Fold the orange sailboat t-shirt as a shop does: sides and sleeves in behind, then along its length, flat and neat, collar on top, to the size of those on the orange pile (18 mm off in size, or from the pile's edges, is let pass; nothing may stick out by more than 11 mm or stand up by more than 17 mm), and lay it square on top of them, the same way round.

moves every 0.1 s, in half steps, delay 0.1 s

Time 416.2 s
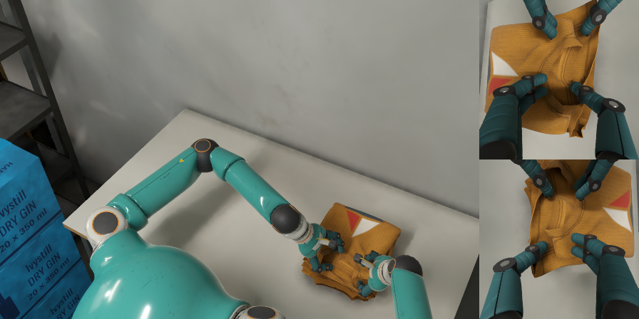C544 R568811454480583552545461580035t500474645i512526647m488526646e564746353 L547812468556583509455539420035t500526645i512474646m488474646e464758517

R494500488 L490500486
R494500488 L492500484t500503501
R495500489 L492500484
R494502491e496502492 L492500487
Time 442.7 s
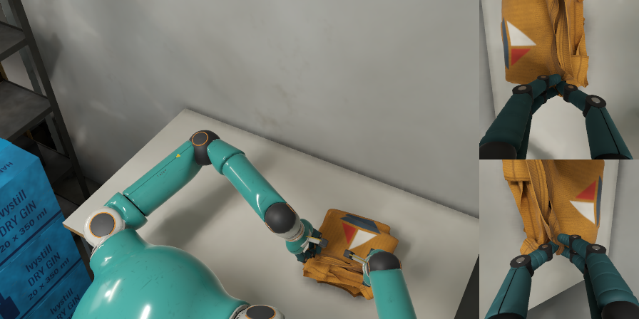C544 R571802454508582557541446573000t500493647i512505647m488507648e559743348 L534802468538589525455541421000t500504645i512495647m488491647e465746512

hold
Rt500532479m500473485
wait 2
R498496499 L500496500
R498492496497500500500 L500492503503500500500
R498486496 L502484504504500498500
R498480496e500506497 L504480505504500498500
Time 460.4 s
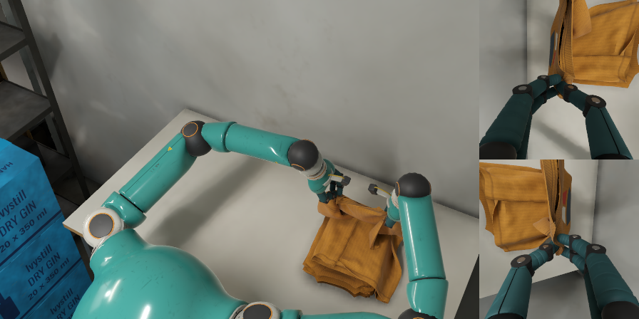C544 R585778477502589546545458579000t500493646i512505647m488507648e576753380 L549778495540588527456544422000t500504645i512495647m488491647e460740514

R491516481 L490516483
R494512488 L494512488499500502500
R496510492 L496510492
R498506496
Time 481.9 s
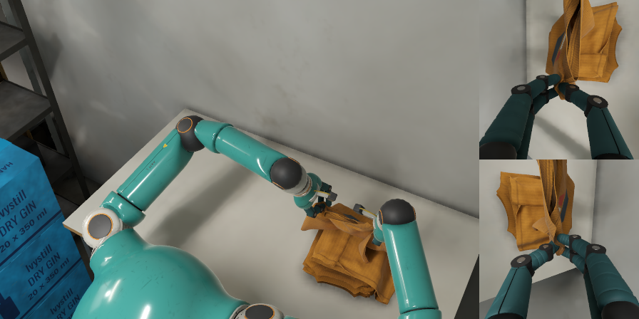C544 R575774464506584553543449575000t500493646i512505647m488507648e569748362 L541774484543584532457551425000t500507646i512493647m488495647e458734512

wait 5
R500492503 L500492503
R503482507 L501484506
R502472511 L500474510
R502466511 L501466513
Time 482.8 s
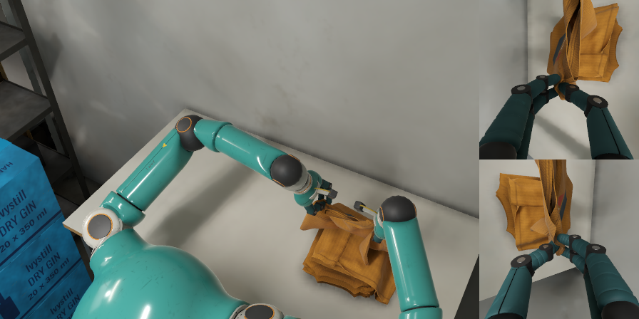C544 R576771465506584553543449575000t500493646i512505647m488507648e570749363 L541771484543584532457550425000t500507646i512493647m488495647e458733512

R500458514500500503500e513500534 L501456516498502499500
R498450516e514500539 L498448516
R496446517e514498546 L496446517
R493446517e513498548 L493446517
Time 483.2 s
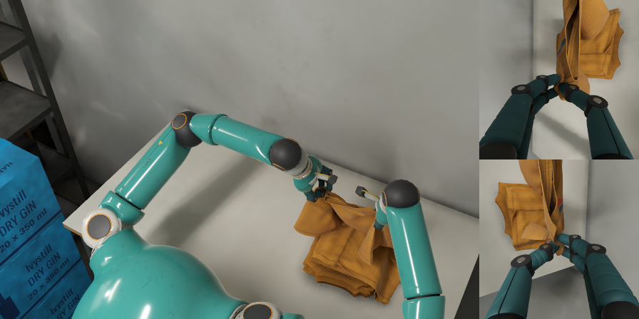C544 R575762468505584554543450575000t500493646i512505647m488507648e573749370 L541762488544584531457550425000t500507646i512493647m488495647e456730512

R491446516500500500500e509494546 L490446515498500499500
R488446516502498501500 L487448515
R487450515 L486450517
R485452514 L485450514501502498500
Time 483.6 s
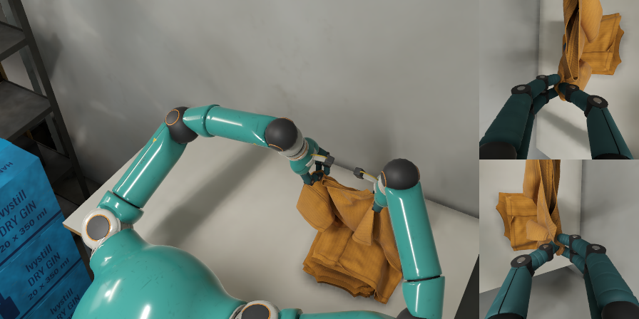C544 R573750471504584554543450575000t500493646i512505647m488507648e575748381 L538750491544584530457550425000t500507646i512493647m488495647e453725511

R482452514 L482452512
R479452512499500502500 L479452512498500499500
R475454512 L475454512
R470454511502500501500 L469454510
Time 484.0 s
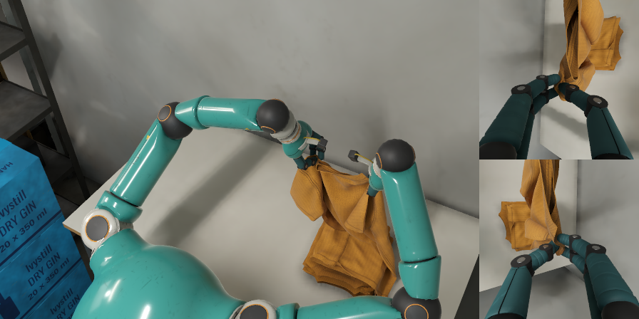C544 R568738474503584554543451575000t500493646i512505647m488507648e575743393 L534738494545584530457550425000t500507646i512493647m488495647e448720511

R465454507 L464452509
R462454505e487466522 L461454507
R458456504e482458514 L458454504
R453456504e480458511 L454456502
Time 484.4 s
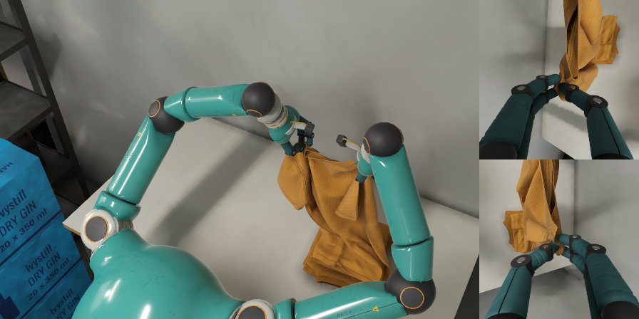C544 R561729476503584554543450575000t500493646i512505647m488507648e573739397 L526729495545584530457550425000t500507646i512493647m488495647e444717511

R452460503e479460512 L452460503
R450462501502498501500e481466516 L450462501500502500500
R448466500 L450466501
R451470500 L450470499
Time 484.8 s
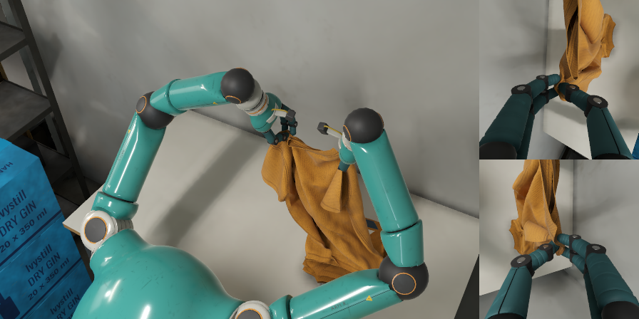C544 R550721476502584555543450575000t500493646i512505647m488507648e569730400 L516721496546584529456550425000t500507646i512493647m488495647e437713512

R451474500 L450474499498500499500
R451478500 L451480500
R450482499499500502500 L451482500
R451484497 L451484497499500502500
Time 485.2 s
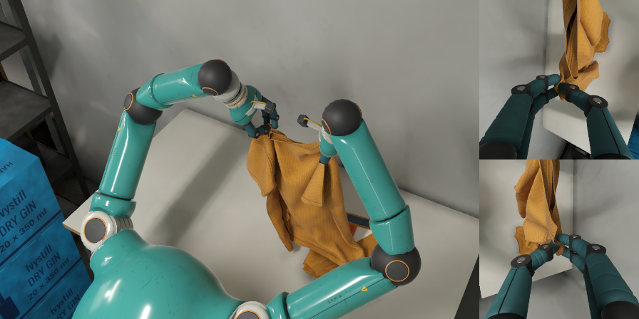C544 R540715476502584555543450575000t500493646i512505647m488507648e565725405 L505716496546584529457550425000t500507646i512493647m488495647e430711514

R447486495497500500500 L447484495
R445486495496500502500 L445486495496500502500
R443488494 L443486494
R443488494499500502500 L441488493
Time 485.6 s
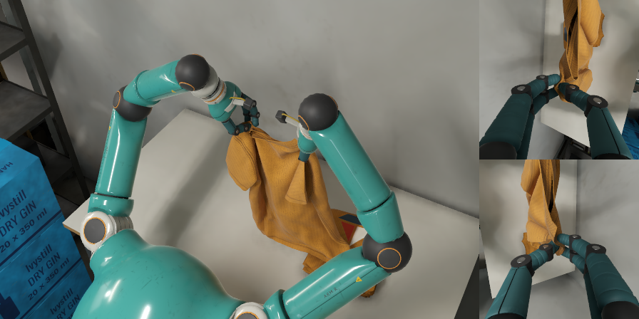C544 R528712475501585553544452576000t500493646i512505647m488507648e561721409 L493712495546585527456548424000t500507646i512493647m488495647e423710516

R443490491499500502500 L442490488498500503500e460492504
R440490487 L442490488e460492501
R443492487497500500500 L443492487e458492500
R444496485496500502500 L444496485497500500500e457494499
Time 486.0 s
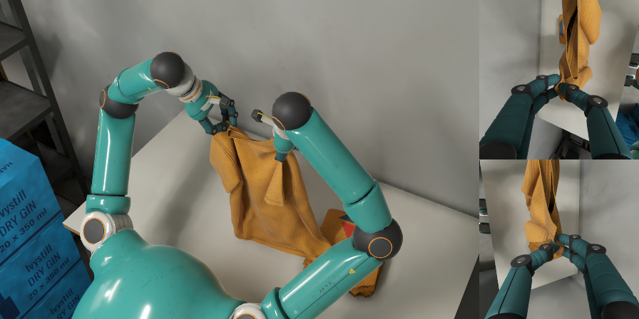C544 R514710472500585552544453577000t500493646i512505647m488507648e555715413 L479710492545586526456547424000t500507646i512493647m488495647e412709517

R446498483 L446496483496500502500e455492498
R449500481498500503500 L448500483e459494496
R451502480496498502500 L451502480496500502500e462496495
R455506480496498502500 L455506480e468498497
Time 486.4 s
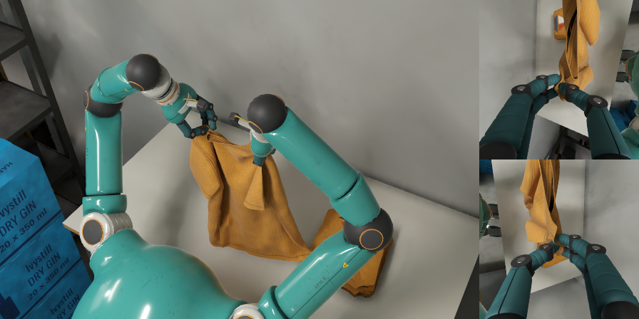C544 R502710468499587550545456578000t500493646i512505647m488507648e551711415 L467710488544587524455544422000t500507646i512493647m488495647e403708516

R462508481 L462506481496500502500e474498499
R468508482497500500500 L468508482e478500499
R478506487 L476508485498500503500
R484506491499500502500 L484506491
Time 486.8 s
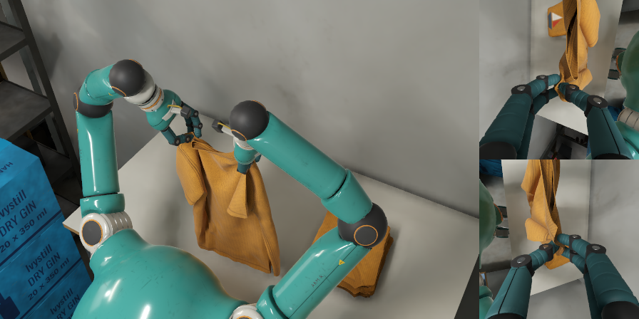C544 R495711465498587549545457579000t500493646i512505647m488507648e549709415 L461711485543587523455543422000t500507646i512493647m488495647e399708516

R492504494499500502500 L493504495
hold
hold
hold
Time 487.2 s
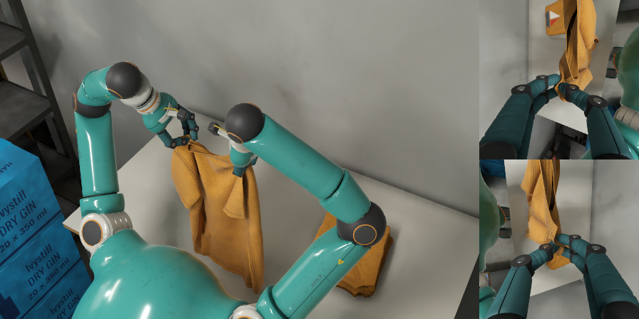C544 R494712464498588548545458579000t500493646i512505647m488507648e548709416 L459712484542588523455542421000t500507646i512493647m488495647e398708516

hold
hold
hold
hold
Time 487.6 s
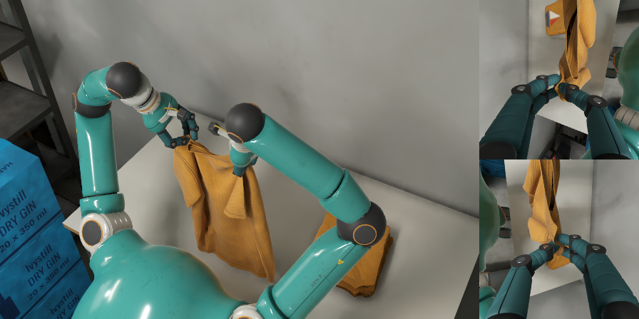C544 R494712464498588548545458579000t500493646i512505647m488507648e548709416 L459712484542588523455542421000t500507646i512493647m488495647e398708516

hold
hold
hold
hold
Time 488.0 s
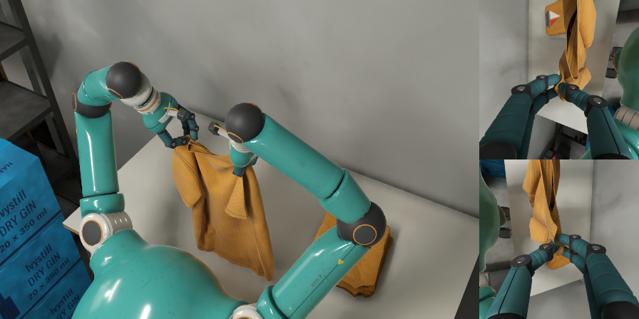C544 R494712464498588548545458579000t500493646i512505647m488507648e548709416 L459712484542588523455542421000t500507646i512493647m488495647e398708516

hold
hold
hold
hold
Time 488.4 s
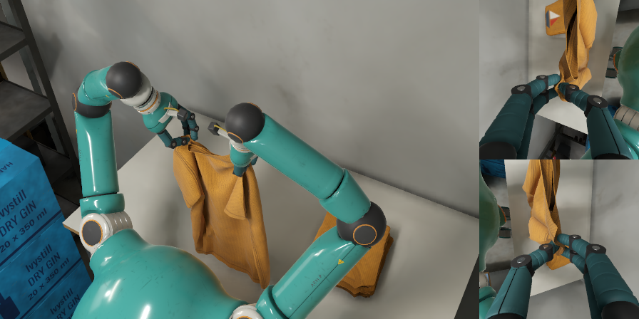C544 R494712464498588548545458579000t500493646i512505647m488507648e548709416 L459712484542588523455542421000t500507646i512493647m488495647e398708516

hold
hold
hold
hold
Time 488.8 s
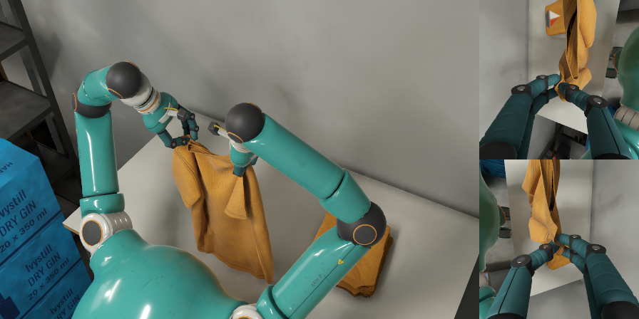C544 R494712464498588548545458579000t500493646i512505647m488507648e548709416 L459712484542588523455542421000t500507646i512493647m488495647e398708516

hold
hold
hold
hold
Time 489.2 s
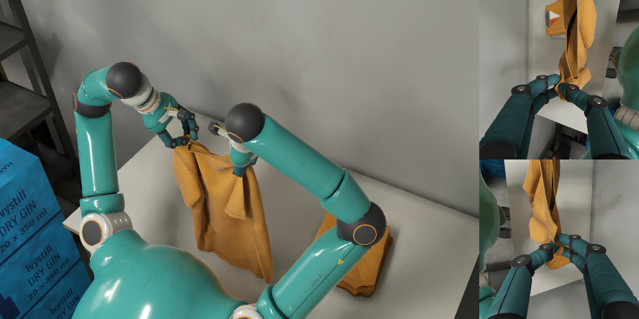C544 R494712464498588548545458579000t500493646i512505647m488507648e548709416 L459712484542588523455542421000t500507646i512493647m488495647e398708516

hold
hold
hold
hold
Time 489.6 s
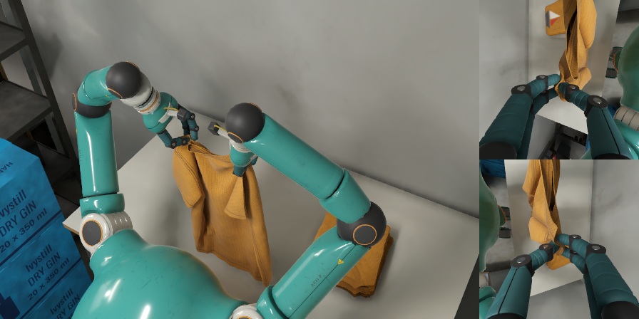C544 R494712464498588548545458579000t500493646i512505647m488507648e548709416 L459712484542588523455542421000t500507646i512493647m488495647e398708516

hold
hold
hold
hold
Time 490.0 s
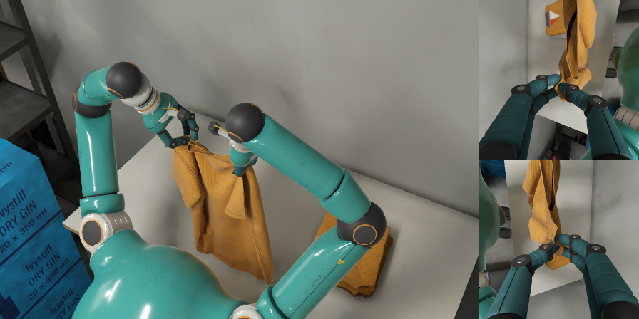C544 R494712464498588548545458579000t500493646i512505647m488507648e548709416 L459712484542588523455542421000t500507646i512493647m488495647e398708516

hold
hold
hold
hold
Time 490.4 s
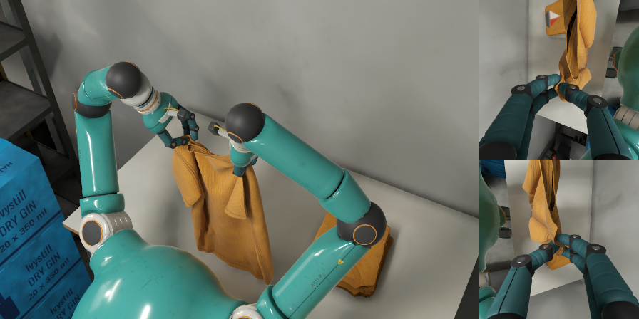C544 R494712464498588548545458579000t500493646i512505647m488507648e548709416 L459712484542588523455542421000t500507646i512493647m488495647e398708516

hold
hold
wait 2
R499506502 L500506500
R500516503 L499516502
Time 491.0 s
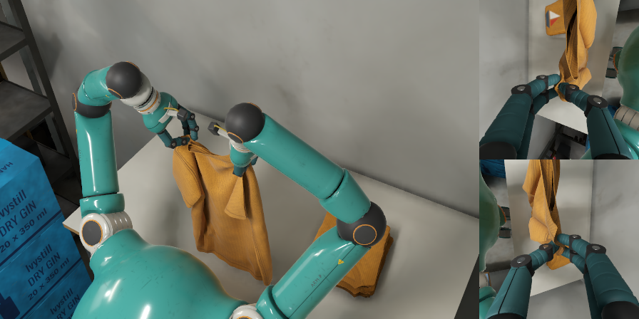C544 R494713464498588548545458579000t500493646i512505647m488507648e549709416 L459713484542588523455542421000t500507646i512493647m488495647e398708516

R502526504 L501524506
R504532505e516512492 L503530507500500497500
R507534510 L507534510
R508534516 L508534516
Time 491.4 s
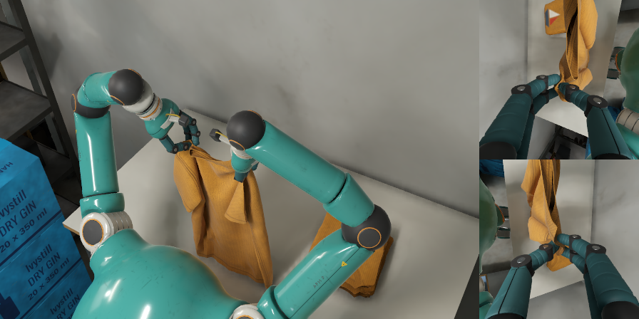C544 R494718465498588548545458579000t500493646i512505647m488507648e551711415 L460718485543587523455542421000t500507646i512493647m488495647e396710519

R514530525 L514532525
R519526535 L520528534
R523524543 L524524542
R525522547 L527520548e496520517
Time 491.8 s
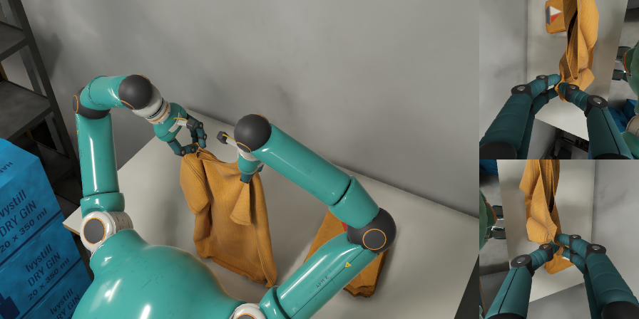C544 R499725473498588548545458579000t500493646i512505647m488507648e555716417 L464725492543587522455542421000t500507646i512493647m488495647e395716524

R527520548 L526520550e495518514
R528522547502500501500 L526522550
R526524546 L526524546
R526524543 L526526543502498501500
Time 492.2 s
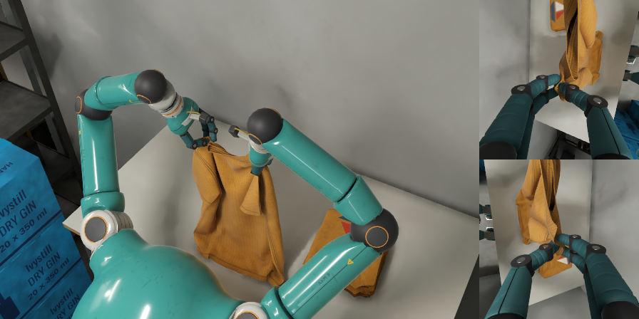C544 R504730483497587548545458579000t500493646i512505647m488507648e557721420 L470730503543588522455542421000t500507646i512493647m488495647e395721527

R524526542 L523528541
R523528541500500497500 L523528541
R521528539 L523528541
R521530539 L521530539
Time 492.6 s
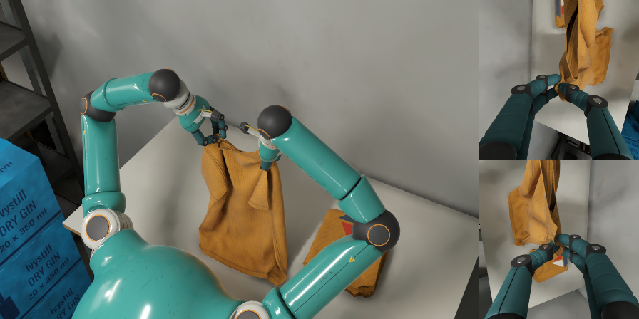C544 R509735491498588548545458579000t500493646i512505647m488507648e559724423 L475735511542588523455542421000t500507646i512493647m488495647e395724530

R521530539 L521530539502500501500e499514509
R521532539 L522530538
R522532538500502500500 L522532538
R521532537 L521534537500498500500
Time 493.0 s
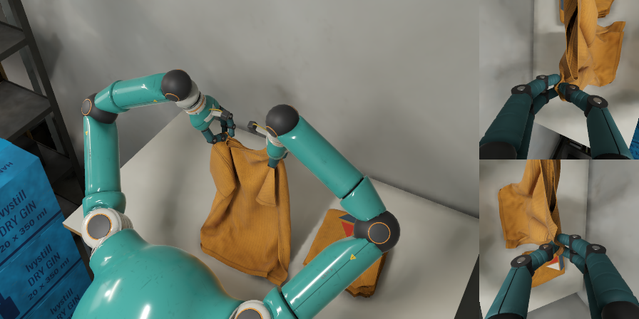C544 R514742500499588548545458579000t500493646i512505647m488507648e560728426 L479742519542588523455542421000t500507646i512493647m488495647e396728532

R521532537e503514510 L521534537
R521534537e503512507 L521534537502500501500
R520534534500500497500e502516511 L519534535
R519536535 L520534534
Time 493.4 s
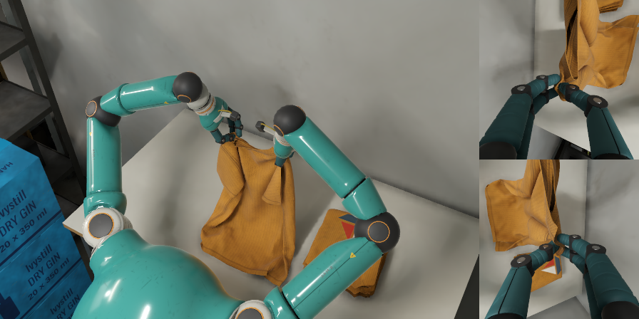C544 R518749508499588548545458579000t500493646i512505647m488507648e561732428 L484749527541588524455542421000t500507646i512493647m488495647e397732534

R519536535 L519536535
R520536534 L519538535
R519536533 L520538534502498501500
R517538534 L520538531e505512506
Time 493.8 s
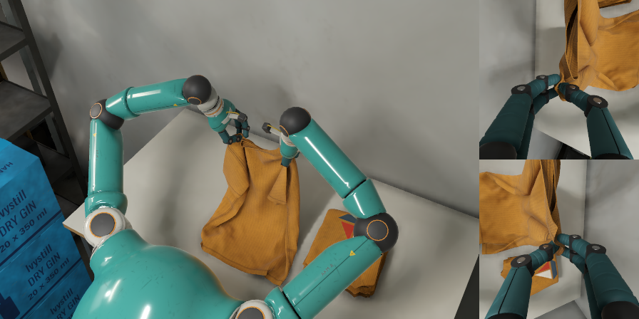C544 R523758516500588547545458579000t500493646i512505647m488507648e562738433 L489758536541588524455542421000t500507646i512493647m488495647e398738537

R519538533 L519538533e505512506
R519538533500502500500 L517538534500500500500e505514506
R519538533498502499500 L519540533
R519540533 L519538533502500501500
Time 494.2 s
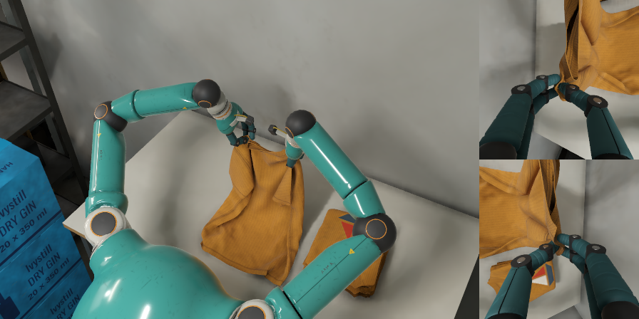C544 R527766523501588547545458579000t500493646i512505647m488507648e562741435 L492766542540588524455542421000t500507646i512493647m488495647e399740538

R519538533 L519538533
R519540533 L517540532499500502500
R517540532500500500500 L517540532
R517540532498500499500 L517540532
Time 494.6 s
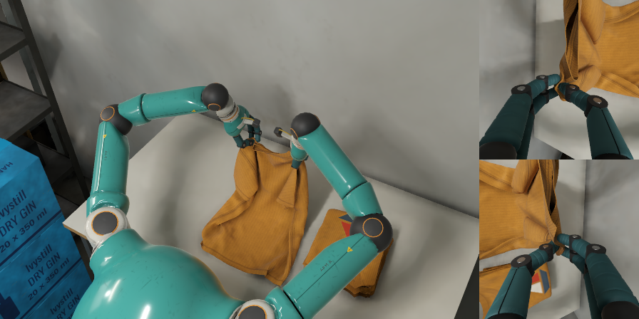C544 R531776531501589546545458579000t500493646i512505647m488507648e561747439 L497776550539589524455541421000t500507646i512493647m488495647e402745540

R515538530 L518540530
R515538528 L516538526502500501500
R514532522 L513532524
R511526520500500500500 L511524520499498502500
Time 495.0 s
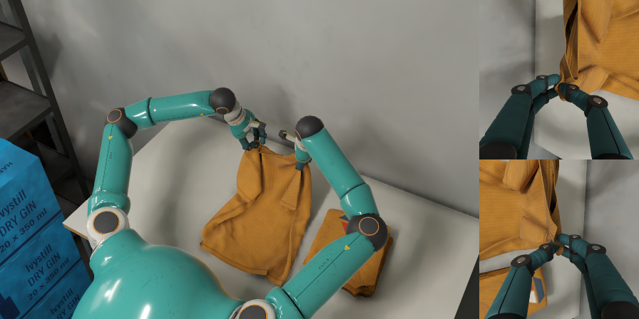C544 R534783536501589546545459579000t500493646i512505647m488507648e560751442 L500783555538589524455541421000t500507646i512493647m488495647e404748541

R510520514 L507520515
R506514509e497498505 L506514509500500500500
R502506504 L504506505
R500500500500500500500 L500502500
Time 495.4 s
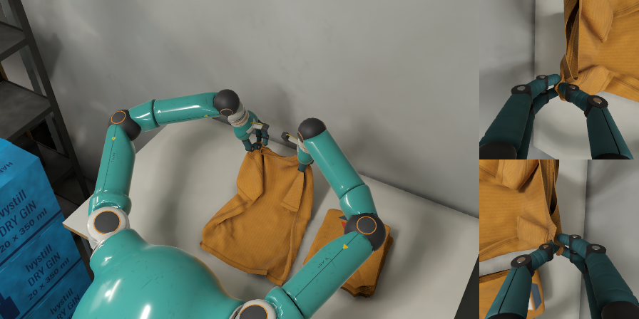C544 R536787539502589546545459579000t500493646i512505647m488507648e559752444 L502787558538589524455541420000t500507646i512493647m488495647e406751542

R500500500
hold
hold
hold
R502508504 L503508507
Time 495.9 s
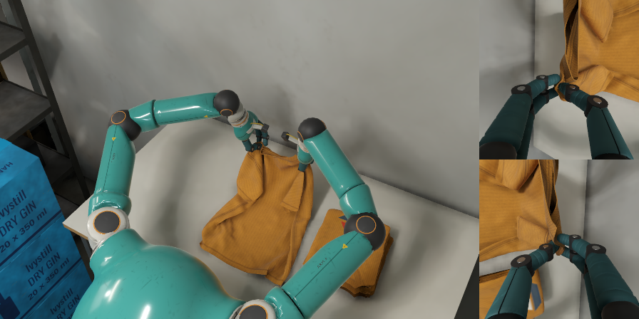C544 R536787539501589545545459579000t500493646i512505647m488507648e559752444 L502787558538589524455541420000t500507646i512493647m488495647e406751542

R506518512 L505518513
R511530520 L511530520
R514536525 L514536525
R516540526 L515538528503500500500
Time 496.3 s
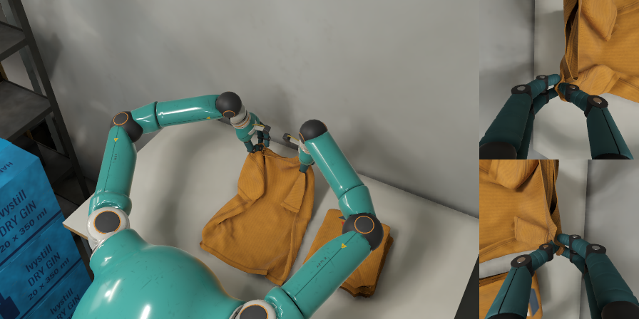C544 R538793543502589545545459579000t500493646i512505647m488507648e558756446 L504793562538589524455540420000t500507646i512493647m488495647e408753542

R515540528 L516540526
R515538528 L515540528
R516540526501502498500 L515540528
R516540526 L515540528e514510500
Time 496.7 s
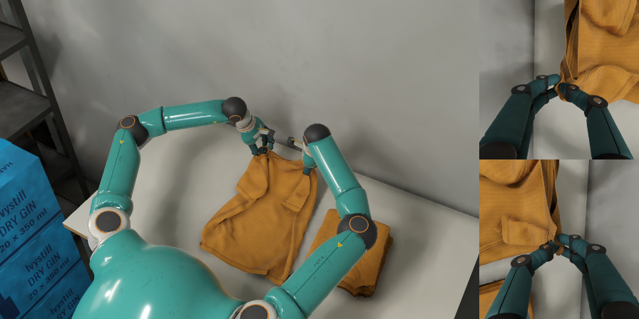C544 R541800548502589545545459579000t500493646i512505647m488507648e556759449 L507800568538589525455541421000t500507646i512493647m488495647e410757543

R515542528 L515540528503500500500e514516500
R515540528 L515538528e514518500
R514542525 L513542526
R516538526503500500500 L516538526501500498500
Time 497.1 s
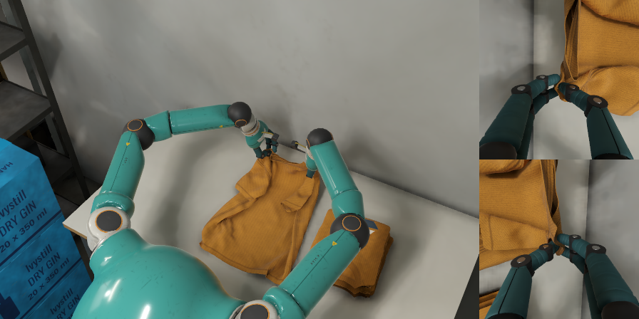C544 R545809554502589545545459579000t500493646i512505647m488507648e553764453 L510809574538589526455542421000t500507646i512493647m488495647e414761543

R516542526 L514542525
R515538528503500500500 L515540528503500500500
R513540526 L513540526
R514542525501500498500 L514540525
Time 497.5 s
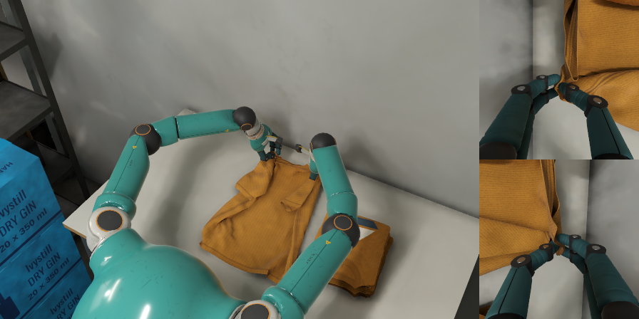C544 R548819560502589546545458578000t500493646i512505647m488507648e547771458 L514819580539588527455543422000t500507646i512493647m488495647e419766543

R514540525 L514540525501500498500
R512532521 L511534520
R507522515 L507522515
R504512508 L503512507
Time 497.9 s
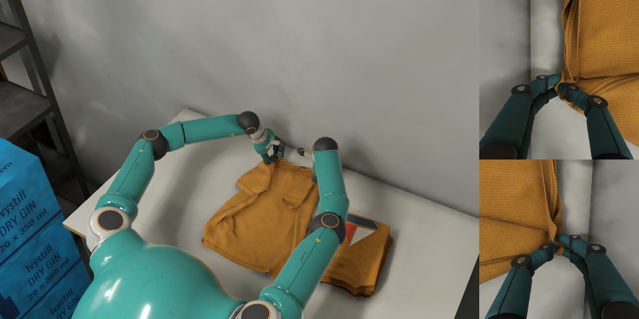C544 R551826564503588547545457578000t500493646i512505647m488507648e541774462 L516826584539588527456544422000t500507646i512493647m488495647e422770542

hold
hold
hold
R500500500i500477487m500474485 L502498501t500471481
R500498503t500520487i500487492m500484491 L503498502t500482488i500515492m500513492
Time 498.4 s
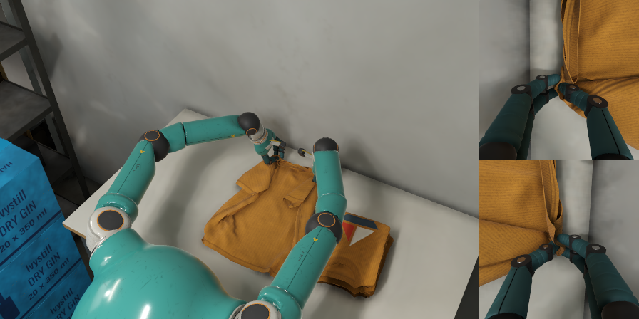C544 R551826565503588547545457578000t500493646i512505647m488507648e539775463 L516826585539588527456544422000t500507646i512493647m488495647e423771542

R502498504503500500500t500497496i500507498m500505497 L504496505t500504497i500494498m500493498
R501498506t500480499i500521500m500519499 L504496505t500520500i500480500m500479500
R504496505501500498500t500477500i500524501m500522500 L503496502503500500500t500524501i500477500m500476501
R503494507t500480501m500519500 L503496502
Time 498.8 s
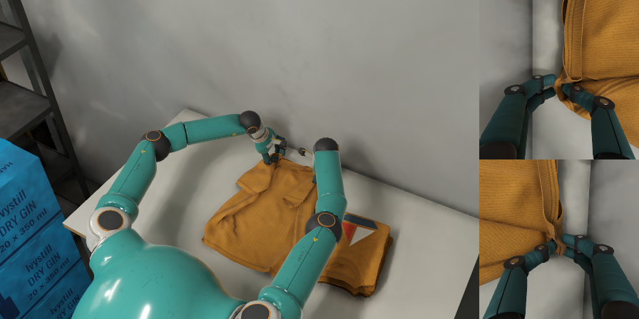C544 R551826565503588548545456578016t500483644i512516646m488516646e539775463 L517826585539588527456544422017t500517645i512483646m488484646e424771542

R502496504503500500500i500508500m500508500 L502496504t500508500i500493500m500492500
R502496504i500502500m500502500 L504498505501500498500t500501500m500498500
R505498503501500498500t500497501 L504498505
R501496506501500498500t500499501 L501496506m500501500
